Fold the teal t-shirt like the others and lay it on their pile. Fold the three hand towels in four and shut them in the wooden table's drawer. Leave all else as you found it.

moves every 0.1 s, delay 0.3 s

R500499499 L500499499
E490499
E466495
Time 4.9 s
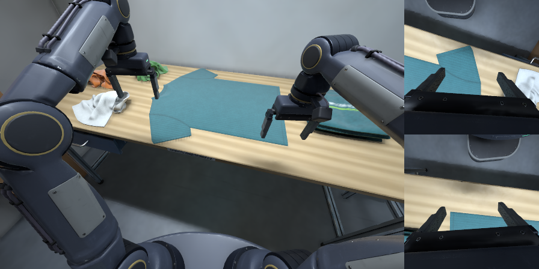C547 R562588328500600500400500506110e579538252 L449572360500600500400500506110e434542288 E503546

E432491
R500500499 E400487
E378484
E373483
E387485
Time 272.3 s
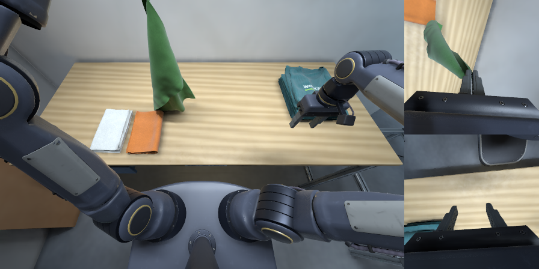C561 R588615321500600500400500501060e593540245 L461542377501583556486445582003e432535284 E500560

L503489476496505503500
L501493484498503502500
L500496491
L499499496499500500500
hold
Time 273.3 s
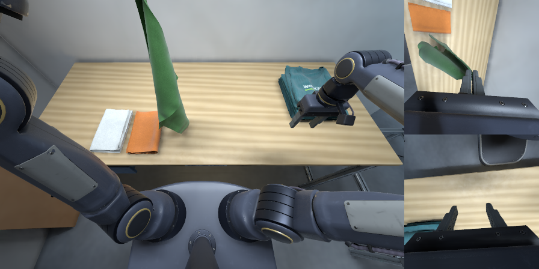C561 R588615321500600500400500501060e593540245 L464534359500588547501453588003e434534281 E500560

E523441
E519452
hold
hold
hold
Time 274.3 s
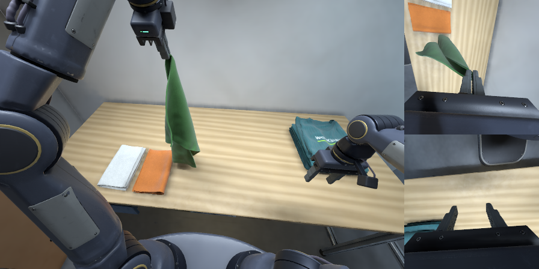C546 R596620309500600500401500511060e593545232 L477539359505588547510453588003e439539284 E506546

hold
hold
hold
hold
hold
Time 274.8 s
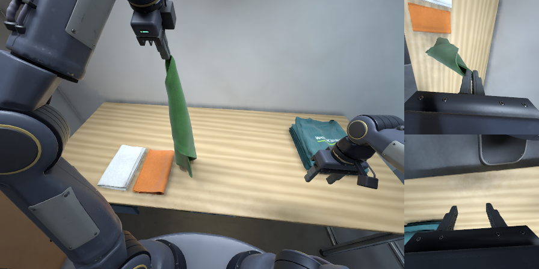C546 R596620309500600500401500511060e593545232 L477539359505588547510453588003e439539284 E506546

hold
hold
hold
hold
hold
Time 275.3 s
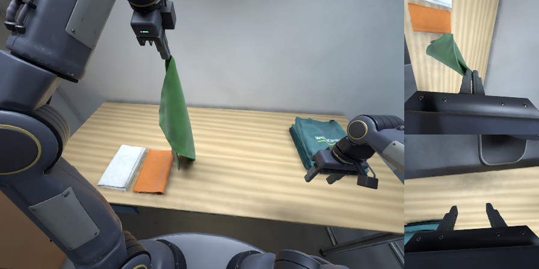C546 R596620309500600500401500511060e593545232 L477539359505588547510453588003e439539284 E506546

hold
hold
hold
hold
hold
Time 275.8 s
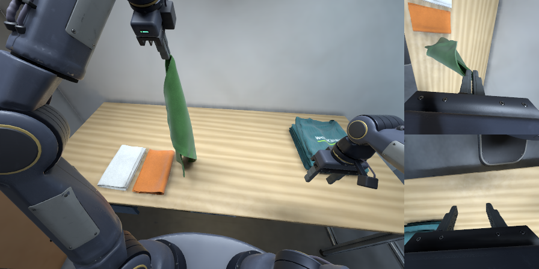C546 R596620309500600500401500511060e593545232 L477539359505588547510453588003e439539284 E506546

hold
hold
hold
hold
hold
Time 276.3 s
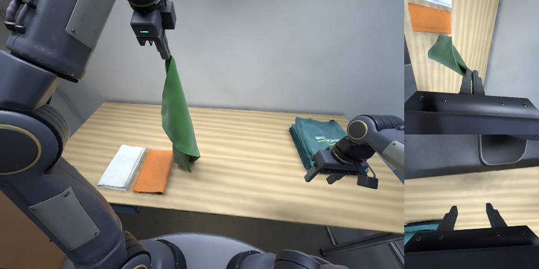C546 R596620309500600500401500511060e593545232 L477539359505588547510453588003e439539284 E506546

hold
hold
hold
hold
hold
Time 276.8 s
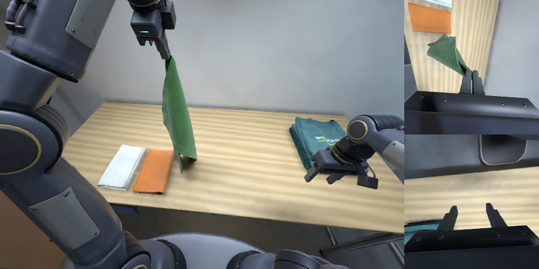C546 R596620309500600500401500511060e593545232 L477539359505588547510453588003e439539284 E506546

hold
hold
hold
hold
hold
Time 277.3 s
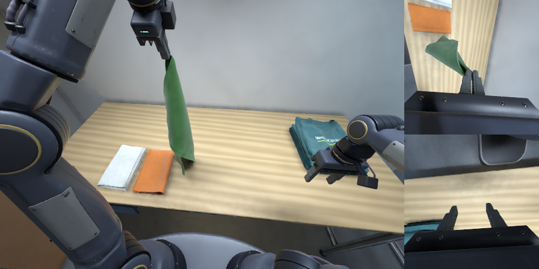C546 R596620309500600500401500511060e593545232 L477539359505588547510453588003e439539284 E506546

hold
hold
hold
hold
hold
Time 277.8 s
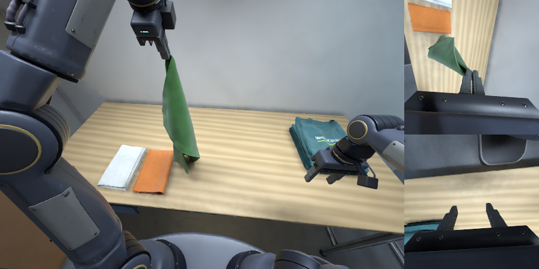C546 R596620309500600500401500511060e593545232 L477539359505588547510453588003e439539284 E506546

hold
hold
hold
hold
hold
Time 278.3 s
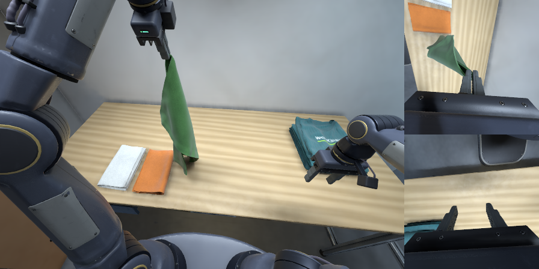C546 R596620309500600500401500511060e593545232 L477539359505588547510453588003e439539284 E506546

hold
hold
hold
hold
hold
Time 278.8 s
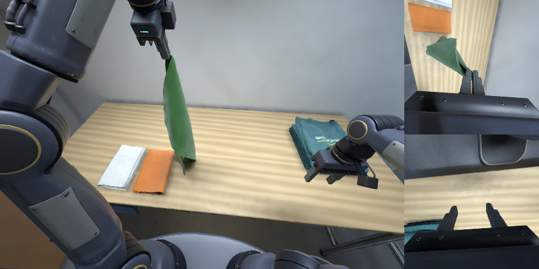C546 R596620309500600500401500511060e593545232 L477539359505588547510453588003e439539284 E506546

hold
hold
hold
hold
hold
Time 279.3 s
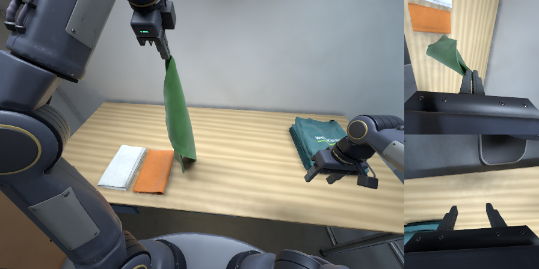C546 R596620309500600500401500511060e593545232 L477539359505588547510453588003e439539284 E506546

hold
hold
hold
hold
hold
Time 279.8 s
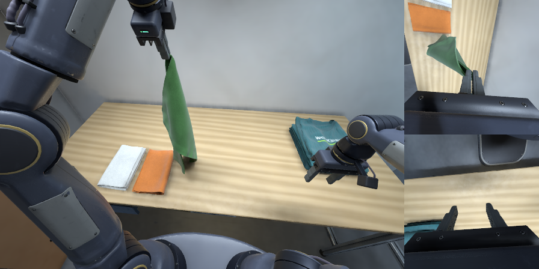C546 R596620309500600500401500511060e593545232 L477539359505588547510453588003e439539284 E506546

hold
hold
hold
hold
hold
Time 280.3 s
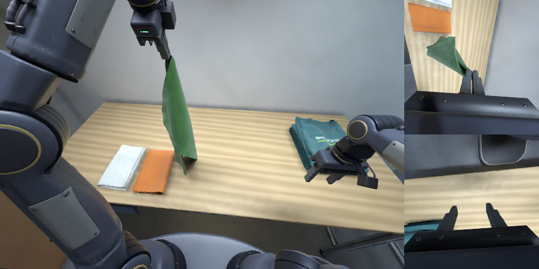C546 R596620309500600500401500511060e593545232 L477539359505588547510453588003e439539284 E506546

hold
hold
hold
hold
hold
